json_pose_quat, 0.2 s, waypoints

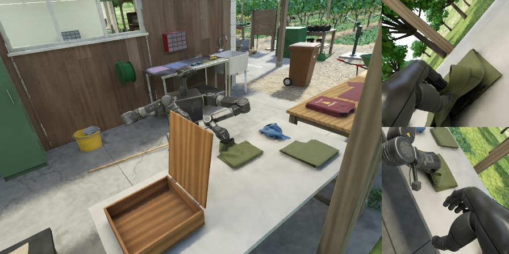R 386 -94 233, 1 0 -100, 59 81 0, 65, tips 15 7 124, 21 87 125, 4 87 125, -13 87 122, -28 89 109. L 487 174 71, 44 32 -84, -85 -15 -50, 1, tips 15 -36 125, 19 -54 126, 4 -51 127, -12 -47 122, -27 -49 110. Base. Camera 1799 -396 982, -86 21 -47, 28 96 -9
{"right": {"position": [0.386, -0.094, 0.233], "rotation": [0.002, 0.310, 0.951, 0.002], "gripper": 0.065, "thumb": [0.015, 0.007, 0.124], "index": [0.021, 0.087, 0.125], "middle": [0.004, 0.087, 0.125], "ring": [-0.013, 0.087, 0.122], "little": [-0.028, 0.089, 0.109]}, "left": {"position": [0.487, 0.174, 0.071], "rotation": [0.272, -0.755, 0.591, -0.076], "gripper": 0.001, "thumb": [0.015, -0.036, 0.125], "index": [0.019, -0.054, 0.126], "middle": [0.004, -0.051, 0.127], "ring": [-0.012, -0.047, 0.122], "little": [-0.027, -0.049, 0.110]}, "base": [0.000, 0.000, 0.000]}

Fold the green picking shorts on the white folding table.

{"right": {"gripper": 0.064, "index": [0.021, 0.086, 0.125], "ring": [-0.013, 0.088, 0.122]}, "left": {"position": [0.486, 0.169, 0.060], "rotation": [0.262, -0.762, 0.586, -0.088], "gripper": 0.000, "thumb": [0.019, -0.067, 0.110], "index": [0.020, -0.034, 0.118], "middle": [0.005, -0.040, 0.121], "ring": [-0.012, -0.048, 0.122], "little": [-0.027, -0.050, 0.110]}}
